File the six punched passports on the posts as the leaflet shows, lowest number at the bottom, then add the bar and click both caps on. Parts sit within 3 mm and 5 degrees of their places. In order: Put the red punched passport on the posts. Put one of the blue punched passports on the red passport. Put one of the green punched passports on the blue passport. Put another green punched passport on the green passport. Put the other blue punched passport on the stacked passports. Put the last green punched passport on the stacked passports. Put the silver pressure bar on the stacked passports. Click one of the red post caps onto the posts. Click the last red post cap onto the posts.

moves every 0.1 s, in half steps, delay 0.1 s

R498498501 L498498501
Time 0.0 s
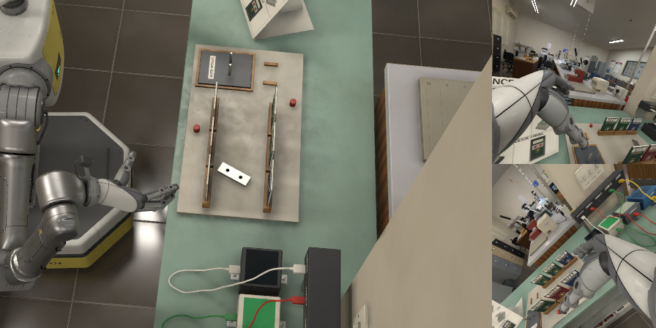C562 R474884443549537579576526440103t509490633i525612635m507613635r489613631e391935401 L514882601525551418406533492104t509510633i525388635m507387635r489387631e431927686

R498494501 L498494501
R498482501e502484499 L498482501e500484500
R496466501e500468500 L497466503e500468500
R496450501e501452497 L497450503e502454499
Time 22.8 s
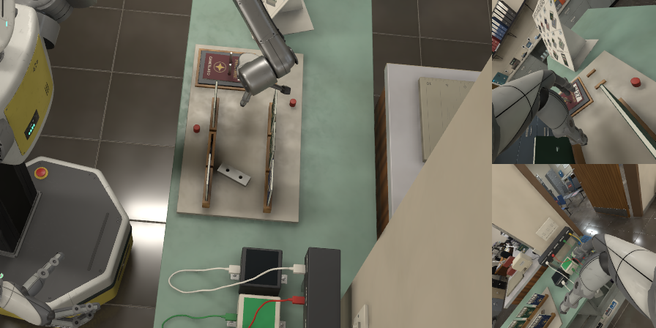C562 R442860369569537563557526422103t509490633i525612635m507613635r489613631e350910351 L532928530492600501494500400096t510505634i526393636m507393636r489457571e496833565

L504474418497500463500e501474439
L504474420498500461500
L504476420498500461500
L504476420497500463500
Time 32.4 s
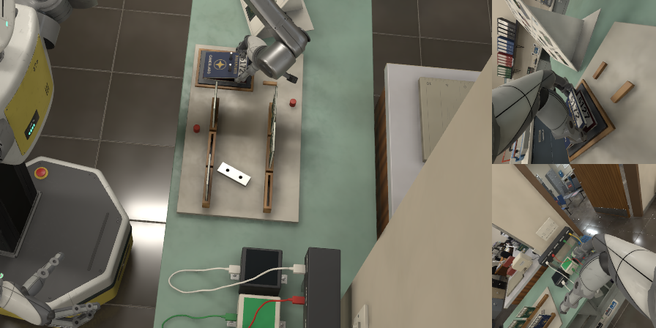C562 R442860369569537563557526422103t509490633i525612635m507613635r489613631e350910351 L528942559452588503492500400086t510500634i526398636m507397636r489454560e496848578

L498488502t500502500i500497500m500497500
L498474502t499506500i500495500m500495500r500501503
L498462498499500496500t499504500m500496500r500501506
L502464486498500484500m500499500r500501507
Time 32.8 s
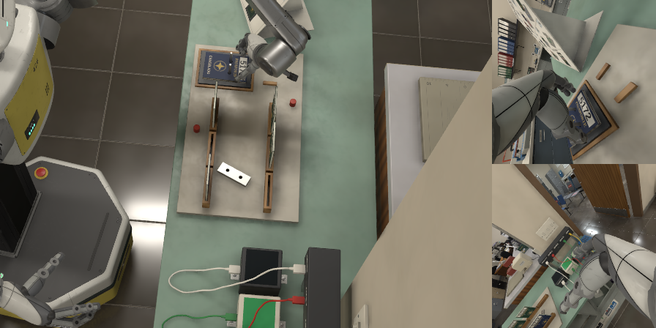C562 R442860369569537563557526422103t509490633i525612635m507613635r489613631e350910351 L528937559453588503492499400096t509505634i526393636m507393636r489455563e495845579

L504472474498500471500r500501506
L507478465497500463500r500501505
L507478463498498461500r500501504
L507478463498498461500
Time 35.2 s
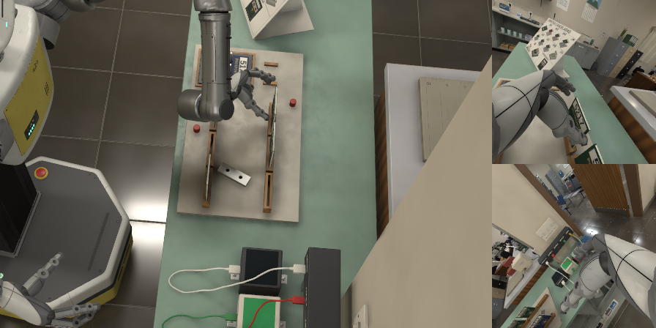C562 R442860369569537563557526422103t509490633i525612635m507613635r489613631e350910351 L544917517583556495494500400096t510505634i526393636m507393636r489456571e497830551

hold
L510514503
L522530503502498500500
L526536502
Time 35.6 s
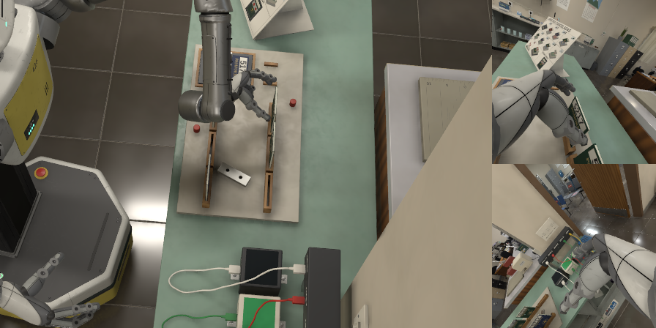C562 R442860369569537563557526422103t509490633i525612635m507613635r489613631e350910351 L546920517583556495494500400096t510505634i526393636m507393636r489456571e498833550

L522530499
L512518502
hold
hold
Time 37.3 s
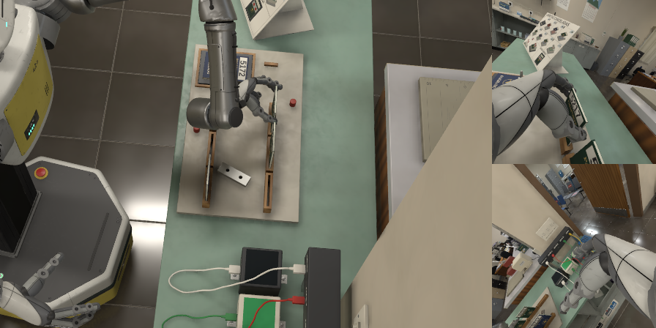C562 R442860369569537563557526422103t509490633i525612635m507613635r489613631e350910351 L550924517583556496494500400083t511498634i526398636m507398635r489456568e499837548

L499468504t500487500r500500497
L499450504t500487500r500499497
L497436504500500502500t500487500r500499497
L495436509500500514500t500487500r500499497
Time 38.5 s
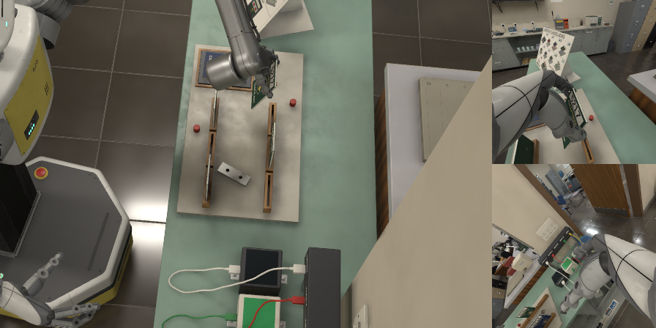C562 R442860369569537563557526422103t509490633i525612635m507613635r489613631e350910351 L545906527546589498494500400083t511498634i526398636m507398635r489453560e490820569

L486522540502500539500t500487500
L484522540501500536500t500487501
L482524540501500536500t500487501
L484526540503500537500t501487501
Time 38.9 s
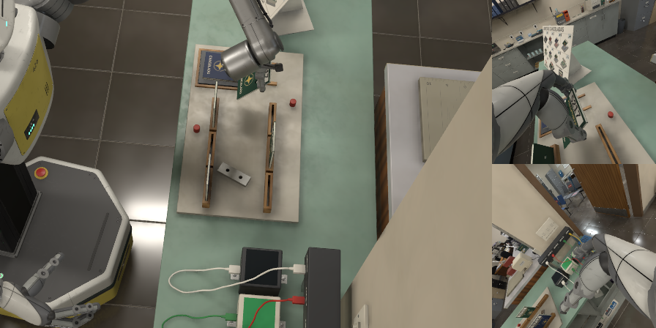C562 R442860369569537563557526422103t509490633i525612635m507613635r489613631e350910351 L541911534521598499494500400083t511498634i526399636m507398635r489453560e490823574

L486526540502500539500t501487500
L486526538502500539500t501487500
L484526538501500536500t501487500
L484528540501500536500t501487500m499507500
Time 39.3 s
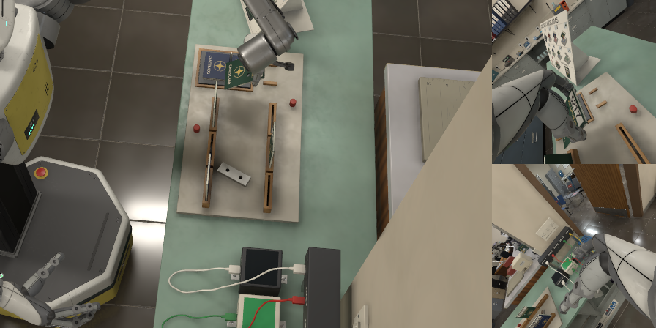C562 R442860369569537563557526422103t509490633i525612635m507613635r489613631e350910351 L536918543490600501494500400083t511498634i526398636m507398635r489453560e491828576

L484528542503500537500t501487500
L484528540503502537500t501487501
L484528538503502537500t501487501
L484528538503500537500t501487501
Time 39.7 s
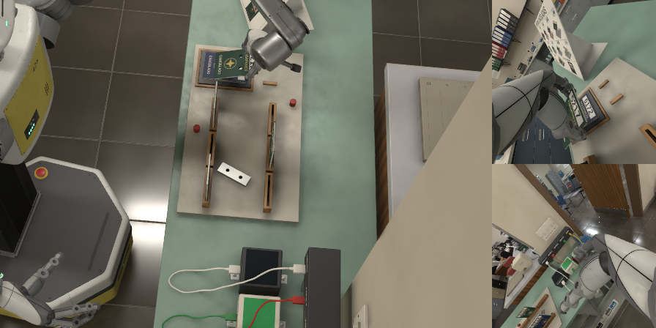C562 R442860369569537563557526422103t509490633i525612635m507613635r489613631e350910351 L533923550468595503493500400083t511498634i526398636m507398635r489453560e494835577

L484530540503500537500t501487500
L484530538501500536500t501487500
L487528534501500533500t501487500
L490530527503500523500t501487500
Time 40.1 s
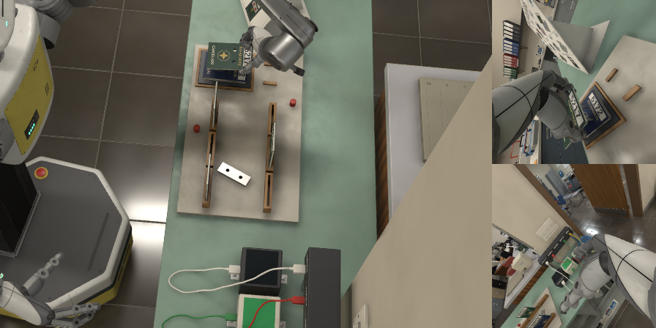C562 R442860369569537563557526422103t509490633i525612635m507613635r489613631e350910351 L529928557444583504493500400083t511498634i526398636m507398635r489453560e496843576

L491530517502500514500t501487501
L495520507t501487501
Lt501487501
Lt501487500
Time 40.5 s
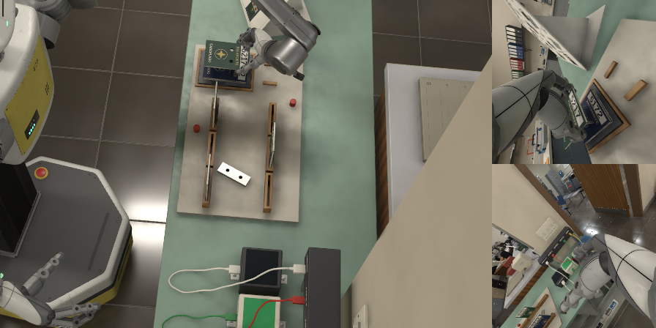C562 R442860369569537563557526422103t509490633i525612635m507613635r489613631e350910351 L528933559439579504493500400083t511498634i526398636m507398635r489453560e497847575

L498498502t501487500
Lt501487500
L496500501499502494500t500487500
L494502501499504490500t500487500
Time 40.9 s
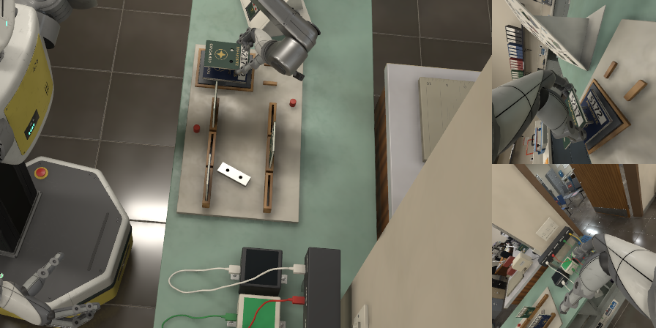C562 R442860369569537563557526422103t509490633i525612635m507613635r489613631e350910351 L528933559441581505492500400083t511498634i526398636m507398635r489453560e497847575

L494504501499504492500t500487501
L496506501t500487501
L500512502t500487501
L500520502t500487500
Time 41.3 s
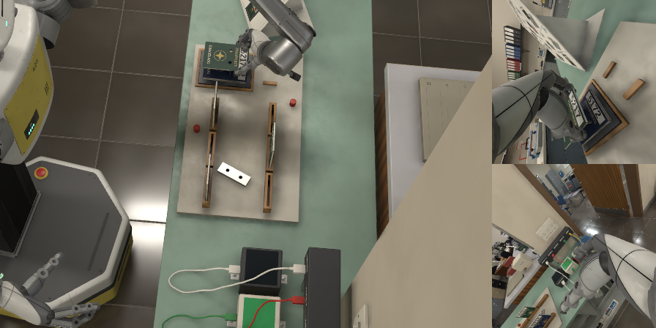C562 R442860369569537563557526422103t509490633i525612635m507613635r489613631e350910351 L528935559443582505491500400083t511498634i526399636m507398635r489453560e497847576

L498524502499500494500t500487500e503508494
L496524501498500488500t500487500
L496522501498500484500t500487500
L496518501498500486500t500487500
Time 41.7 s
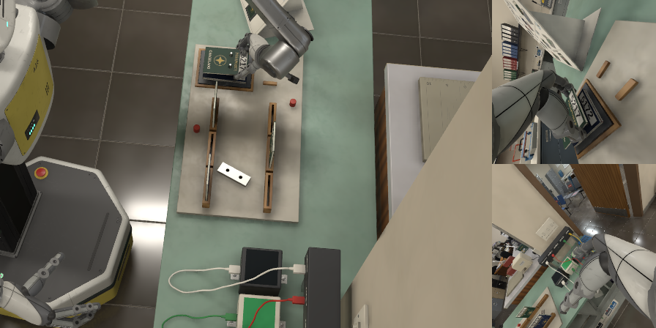C562 R442860369569537563557526422103t509490633i525612635m507613635r489613631e350910351 L528940559450587505491500400083t511498634i526398636m507398635r489453560e496847577

L496512501499500492500t500487500
Lt500487500
Lt500487501
Lt500487501
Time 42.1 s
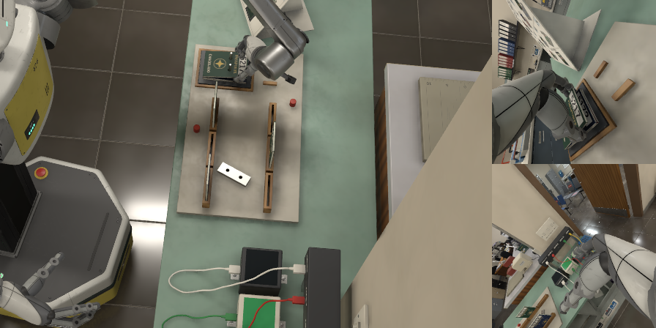C562 R442860369569537563557526422103t509490633i525612635m507613635r489613631e350910351 L528942559452588505491500400083t511498634i526398636m507398635r489453560e496847578

Lt500490501i499503500m500505500
L497496504t500497500i500501500m500502500
Lt500500499i500499500m500499500
L498496502t500501500
L500496502i500499500m500499500
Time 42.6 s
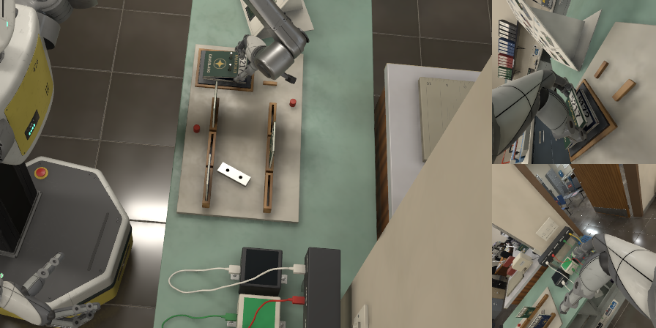C562 R442860369569537563557526422103t509490633i525612635m507613635r489613631e350910351 L528941559452588505491500400086t510499633i526397636m507397635r489453560e496847578

L500492502t500501500i500499500m500499500
L498488502t500502500i500497500m500497500
L498474502t499506500i500495500m500495500r500501503
L498460502501500496500t499505500m500497500r500501506
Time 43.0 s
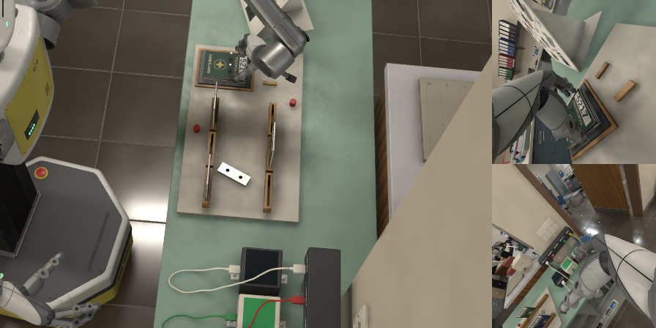C562 R442860369569537563557526422103t509490633i525612635m507613635r489613631e350910351 L528939559452588505491500400093t510503634i526393636m507394635r489454561e496846579

L492446497498498484500r500501506
L487440492498498471500i500501500r500501506
L484436488497500465500r500502505
L482438485497500463500
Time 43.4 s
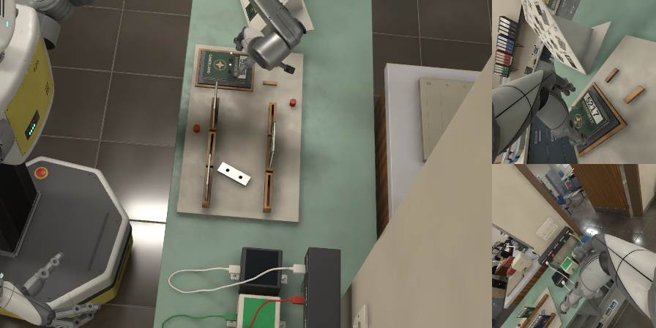C562 R442860369568537563557526422103t509490633i525612635m507613635r489613631e350910351 L527929558465594504492501400097t509505634i526392636m507393635r489455568e491835585

L481444481498498461500r500501502
L477450475498498461500e474452514
L472458468497500463500e479456507
L467466461497500463500
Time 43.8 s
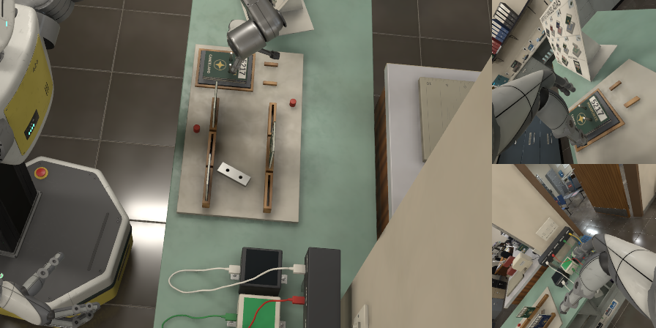C562 R442860369569537563557526422103t509490633i525612635m507613635r489613631e350910351 L523917552496600501492501400096t509505634i526393636m507393635r489457571e485825589

L464474454497500463500
L463478450497498463500
L463478450496498461500
L463480450498498461500
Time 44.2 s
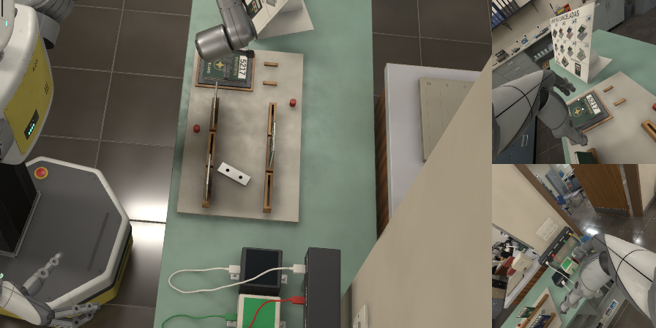C562 R442860369569537563557526422103t509490633i525612635m507613635r489613631e350910351 L517912542523597499493501400096t509505634i526393636m507393635r489457571e484820585

L461480450498500461500
L461482450497500463500
L462486452495500463500e517486424
L466492455498498461500
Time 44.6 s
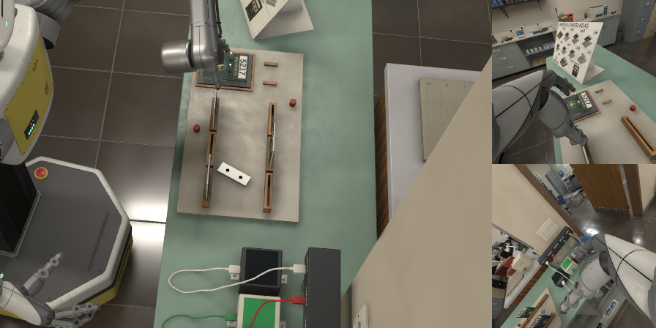C562 R442860369569537563557526422103t509490633i525612635m507613635r489613631e350910351 L511909532546589497493500400096t509505634i526393636m507393635r489457571e487816573

L468506457498498461500
L471520461497500463500e528518391
L476534470497500463500e522522374
L479540477497498465500e517530369
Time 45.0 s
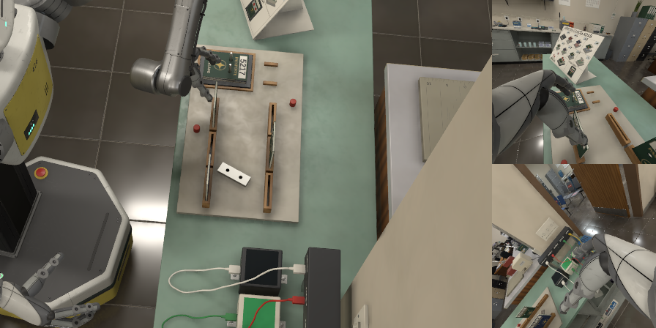C562 R442860369569537563557526422103t509490633i525612635m507613635r489613631e350910351 L507910523568573496493500400096t509505634i526393636m507393635r489457571e492819550

L482538483498498471500e512534389
L487528490499500482500e505528424
L494516499499500490500e503516462
Le502506488
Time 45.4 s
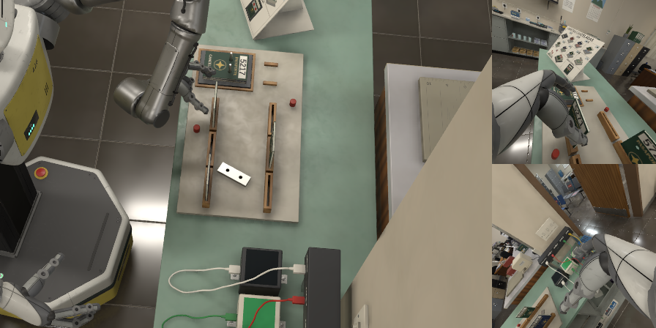C562 R442860369569537563557526422103t509490633i525612635m507613635r489613631e350910351 L504917519581559495494500400096t509505634i526393636m507393635r489457571e494825533

hold
L498498502
hold
hold
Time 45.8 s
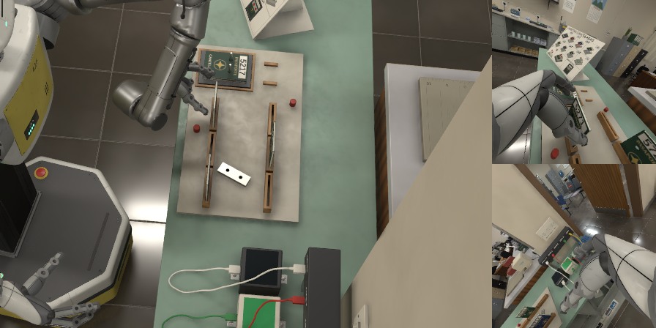C562 R442860369569537563557526422103t509490633i525612635m507613635r489613631e350910351 L504917520581558495494500400096t509505634i526393636m507393635r489457571e494825533

L510514501
L522530501498500502500
L526536500
L522530501
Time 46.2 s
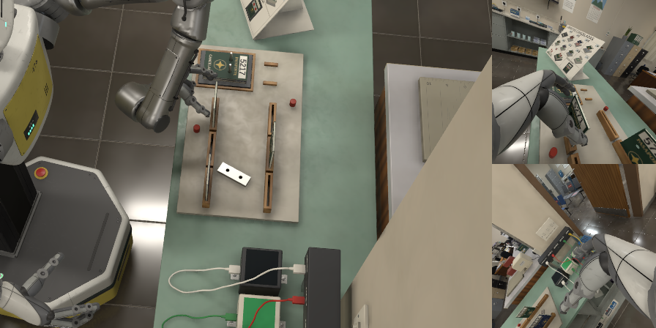C562 R442860369569537563557526422103t509490633i525612635m507613635r489613631e350910351 L507921519581559495494499400096t509505634i526393636m507393635r489457571e495828534

L510516501
L502504502
L498498502500500500500
hold
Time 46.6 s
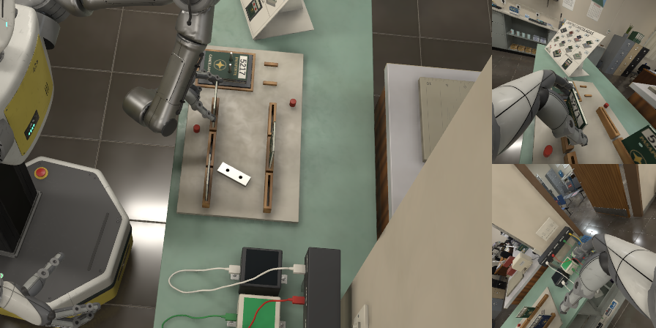C562 R442860369569537563557526422103t509490633i525612635m507613635r489613631e350910351 L510924519581559495494499400096t509505634i526393636m507393635r489457571e496830533

Lt500498500i500501500m500501500
Lt501494500i500504500m500505500
hold
Lt501495500i500504500m500505500
Lt501494500i500504500m500505500
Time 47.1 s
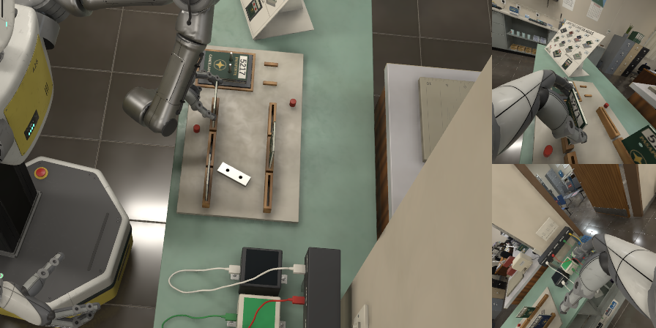C562 R442860369569537563557526422103t509490633i525612635m507613635r489613631e350910351 L510924519581559495494499400086t510500633i526398636m507397635r489457571e496830533

Lt500499500m500500499
Lt500497501i500499500m500501500
Lt500491501i500501500m500503500r500500499
Lt501486501i499503501m500506501r500500497
Lt500486500i499506501m500507500
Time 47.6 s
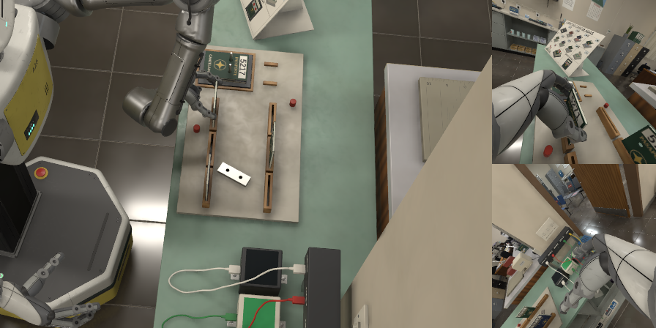C562 R442860369569537563557526422103t509490633i525612635m507613635r489613631e350910351 L510924519581559495494499400084t511498634i526398636m507397635r489457570e496830533

L498496502t500487500r500500497
L500486502t500487501r500500497
L500470502t500487501m500507500r500500497
L497450504t500487501r500499497
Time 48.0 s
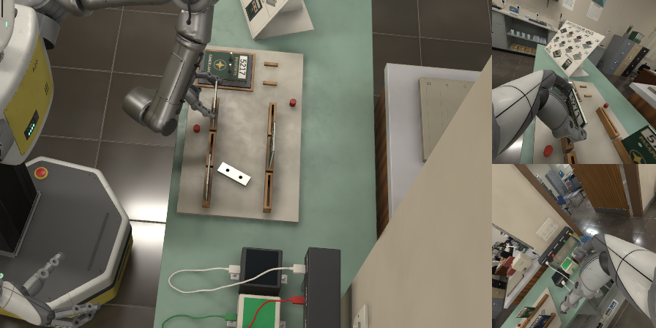C562 R442860369569537563557526422103t509490633i525612635m507613635r489613631e350910351 L510922519580559495494499400083t511497634i525399636m507398635r489457566e495827534

L497436504500500502500t500487500r500499497
L503438508502500514500t500487500r500499497
L508446515502500527500t500487500i500505500r500499497e470432568
L511454520501500535500t500487500
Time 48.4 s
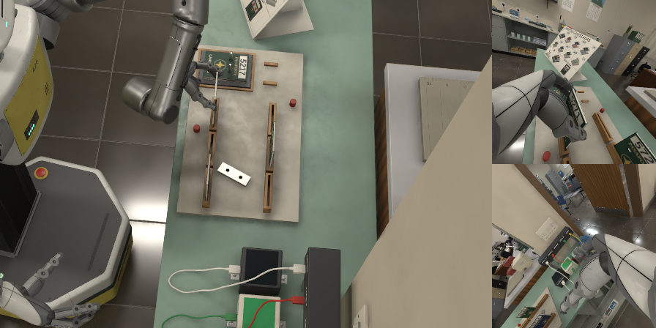C562 R442860369569537563557526422103t509490633i525612635m507613635r489613631e350910351 L510911520576564496494500400083t511497634i525399636m507398635r489455562e490815544

L511458520501500536500t500487500r500499498
L513470524503500537500t499487500r500498499
L514482526503500537500t499487500i500504501
L518498531501500538500t499487500
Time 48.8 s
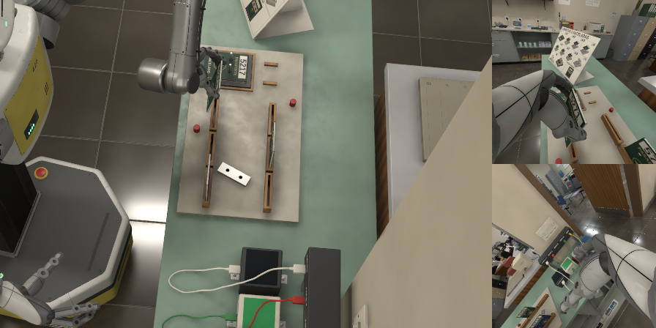C562 R442860369569537563557526422103t509490633i525612635m507613635r489613631e350910351 L512904525554584497495500400083t511497634i526399635m507398635r489453560e485808561

L519510535501500538500t499487500
L521518537501502536500t499488501
L519522537501502536500t499488501
L519524537503500537500t499487501
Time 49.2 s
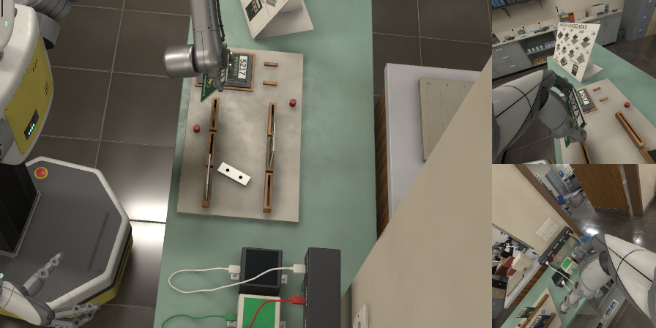C562 R442860369569537563557526422103t509490633i525612635m507613635r489613631e350910351 L515907531533594498494500400083t511498634i526399636m507398635r489453560e484811573

L521526539503500537500t499487500
L521526539501500536500t499487500e507526519
L521526539501500535500t499487500
L521526537503502535500t499487500
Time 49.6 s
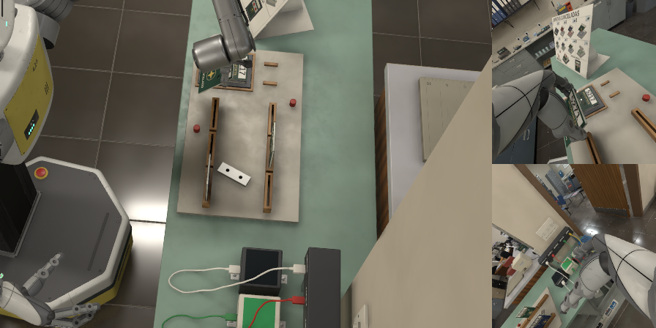C562 R442860369569537563557526422103t509490633i525612635m507613635r489613631e350910351 L518913538507600499495500400083t511497634i526399636m507398635r489453560e486817578

L521526537503502537500t499487500
L521528537501500536500t499487500
L521528539501500536500t499488500
L521530539503500537500t499488500
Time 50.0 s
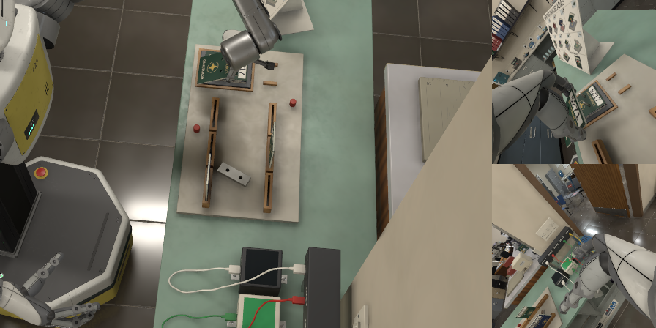C562 R442860369569537563557526422103t509490633i525612635m507613635r489613631e350910351 L522919545480598501494500400083t511497634i526399636m507398635r489453560e489825579

L519530537503500537500t499487500
L519530537503500537500t499487500
L519528537503500535500t499487500
L519528537501502535500t499488500
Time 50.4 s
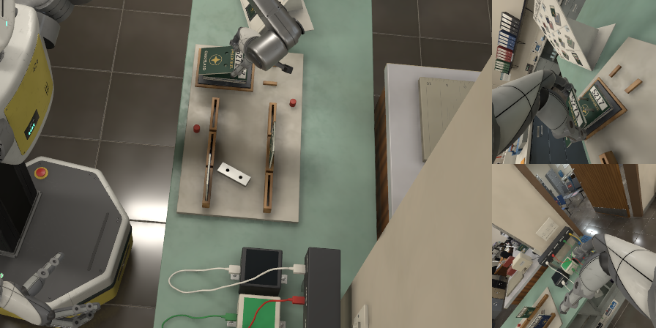C562 R442860369569537563557526422103t509490633i525612635m507613635r489613631e350910351 L525925553454589503494500400083t511497634i526399636m507398635r489453560e494835575

L517528533502502531500t499488500
L510532526503500523500t499487500
L506532515502500512500t499487501
L501520508t499487501
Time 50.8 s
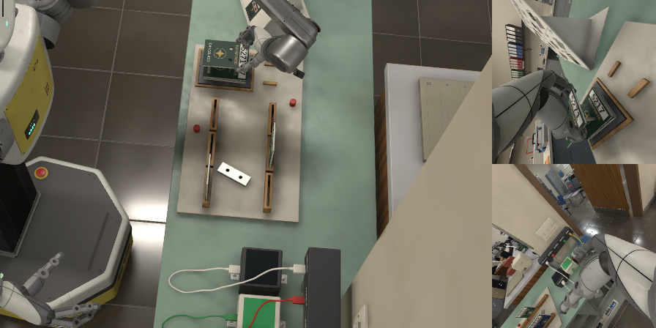C562 R442860369569537563557526422103t509490633i525612635m507613635r489613631e350910351 L528931559437578504494500400083t511497634i526399636m507398635r489453560e498845571

Lt499487500
L498498502500500500500t499487500
Lt499488500
Lt499488500
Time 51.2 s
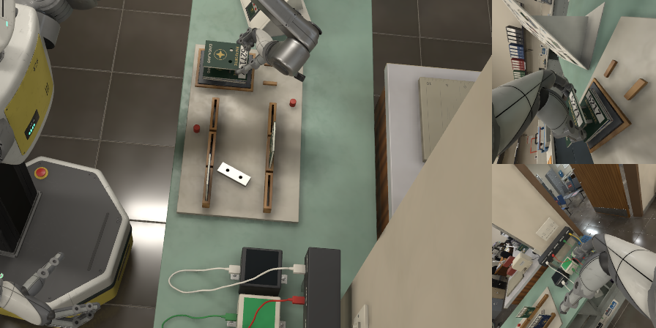C562 R442860369569537563557526422103t509490633i525612635m507613635r489613631e350910351 L528932559436577504494500400083t511497634i526399636m507398635r489453560e498845571

L498500502t499488500
L498506502498500498500t499487500
L498510502499500496500t499487500
L500516502t499487500
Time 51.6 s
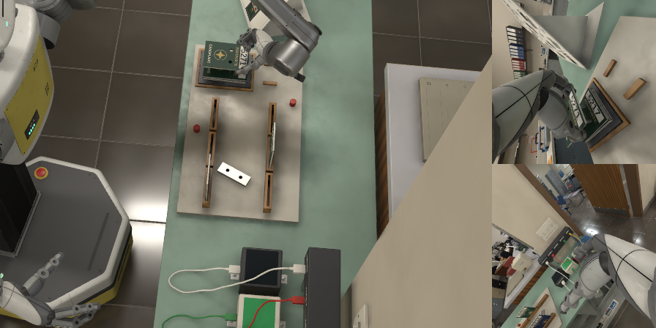C562 R442860369569537563557526422103t509490633i525612635m507613635r489613631e350910351 L528933559437578504494500400083t511497634i526399636m507398635r489453560e498846571

L500520502t498488500
L498520502499500494500t498488500
L495518503500500486500t498488500
L495516503498500484500t498487500
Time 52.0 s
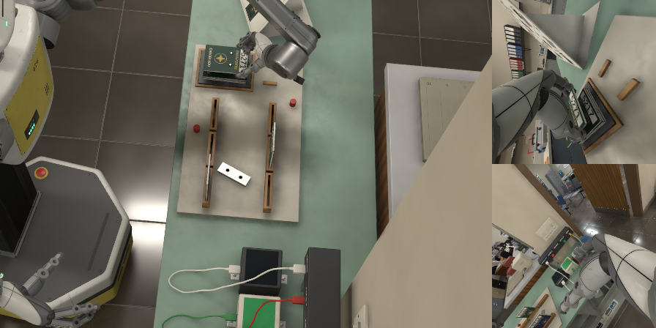C562 R442860369568537563557526422103t509490633i525612635m507613635r489613631e350910351 L528938559441581504494500400083t511498634i526399636m507398635r489453560e498847572

L496514501498500486500t498487500
Lt498487500
L498502502t498488500
L498498502500500498500t498488500
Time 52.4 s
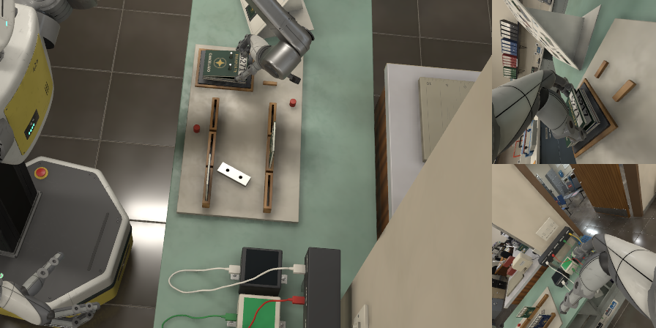C562 R442860369569537563557526422103t509490633i525612635m507613635r489613631e350910351 L528940559446584503494500400083t511497634i526399636m507398635r489453560e497846574

Lt498488500
Lt498487500
Lt499491500i500504500m500505500
Lt500497500i500501500m500502500
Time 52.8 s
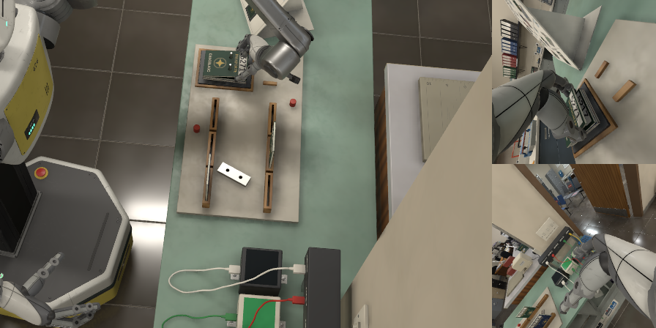C562 R442860369569537563557526422103t509490633i525612635m507613635r489613631e350910351 L528940559447585503494500400083t511497634i526399636m507398635r489453560e497846574

L499496504t500501500i500499500m500499500
Le501496492
L498494502i500499500m500499500
L498492500t500501500i500499500m500499500
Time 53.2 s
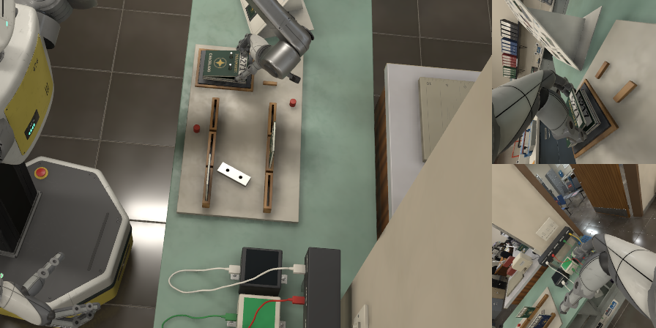C562 R442860369569537563557526422103t509490633i525612635m507613635r489613631e350910351 L528940559447585503494500400086t510500633i526397636m507396635r489453560e497845573

L498488502t500503500i500497500m500497500
L498476502t499507500i500495500m500495500r500501503
L496462497500500498500t499505500m500497500r500503507
L488456472498500488500r500503507
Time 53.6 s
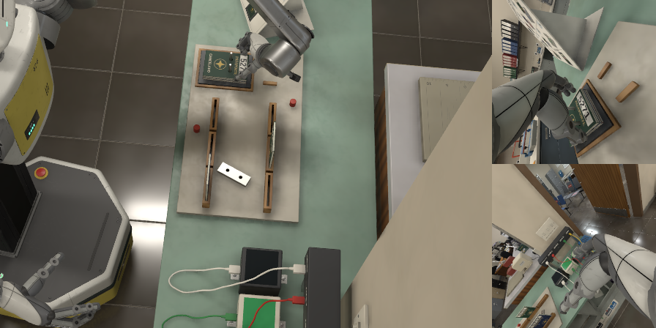C562 R442860369569537563557526422103t509490633i525612635m507613635r489613631e350910351 L528935559448585503494500400097t509506633i526392636m507392635r489455563e496842574

L478456444498500473500i500501500m500501500r500502507
L470460425499500465500t500499500
L469462419499500464500r500500503
L470466417497500463500
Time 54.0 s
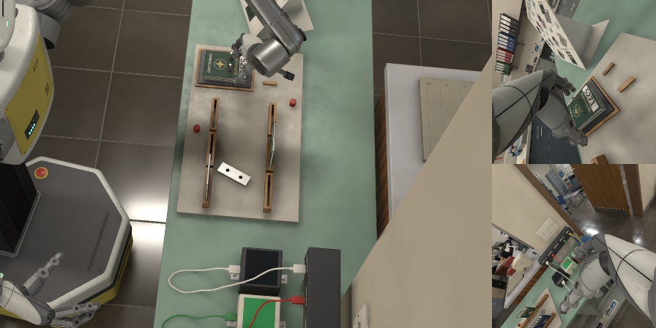C562 R442860369569537563557526422103t509490633i525612635m507613635r489613631e350910351 L524927545468595503493501400096t510505633i526393636m507393635r489457570e494832573

L469468419497500465500e495458465
L469472419497500465500e496460455
L470472417497500463500e498464447
L468472417497500463500e496466441
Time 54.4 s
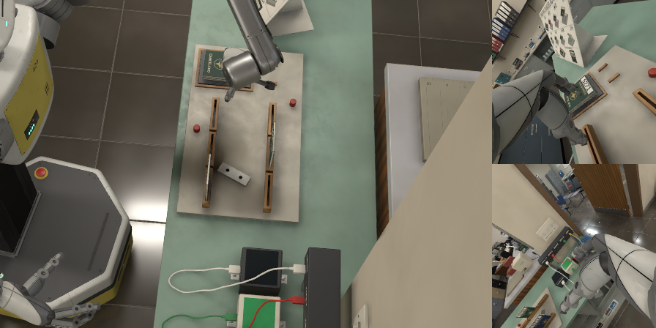C562 R442860369569537563557526422103t509490633i525612635m507613635r489613631e350910351 L520922529490600501493501400095t510505633i526393636m507393635r489456571e492823565

L467472418497500465500e495468435
L467472418497500465500e494470426
L469472419497500463500e494474418
L469474419497500463500e491476412
